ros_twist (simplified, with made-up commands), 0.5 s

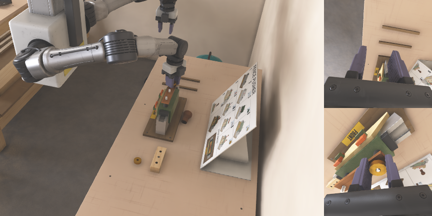R 525 30 153, 0 0 -100, 53 85 0, 28. L 420 320 248, 0 0 -100, 100 -1 0, 42. Base. Camera 715 -1165 989, -15 76 -63, 97 24 6

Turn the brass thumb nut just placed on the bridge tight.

right_twist: {linear: {x: 0.000, y: 0.000, z: 0.000}, angular: {x: 0.00, y: 0.00, z: 0.01}}
right_gripper: {position: 0.038}
left_twist: {linear: {x: 0.000, y: 0.000, z: 0.000}, angular: {x: 0.00, y: 0.00, z: 0.00}}
left_gripper: {position: 0.042}
cmd_vel: {linear: {x: 0.000, y: 0.000}, angular: {z: 0.000}}
